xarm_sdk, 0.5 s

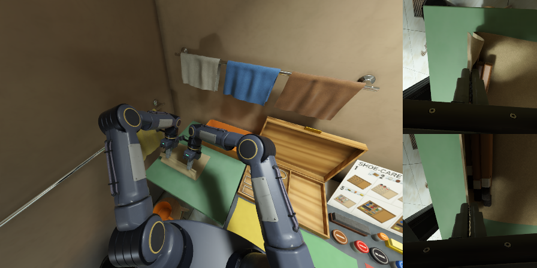R 420 190 74, -39 12 -91, 88 -24 -41, 2. L 459 335 75, -39 10 -91, 88 -24 -41, 2. Base. Head 15 45. Camera 52 23 735, 68 18 -71, 26 -97 0
right.set_servo_cartesian([419.8, 189.5, 74.3, -155.9, -0.6, 74.5])
right.set_gripper_position(15)
left.set_servo_cartesian([458.6, 334.7, 74.7, -156.1, 0.1, 74.8])
left.set_gripper_position(16)
base.move(0.0, 0.0, 0.0)
head.move(14.9, 45.1)

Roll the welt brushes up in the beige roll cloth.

right.set_servo_cartesian([429.1, 187.0, 83.5, -156.6, -0.3, 74.6])
right.set_gripper_position(27)
left.set_servo_cartesian([467.7, 332.6, 83.1, -156.5, 0.0, 74.8])
left.set_gripper_position(29)
base.move(-0.1, -0.2, 0.0)
head.move(15.1, 45.0)
